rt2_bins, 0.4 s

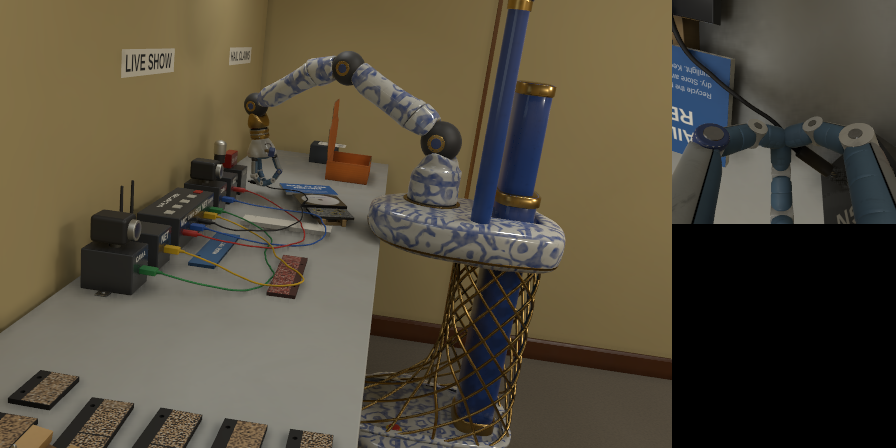R 567 -190 35, -20 -2 -98, 98 4 -20, 0, tips 0 -6 134, 7 4 134, -7 1 133. Base. Camera 202 1837 508, 6 -96 -27, -99 -10 12

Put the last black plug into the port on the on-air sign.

0 136 130 128 128 128 128 236 128 128 128 128 128 128 128 128 128 128 128 128
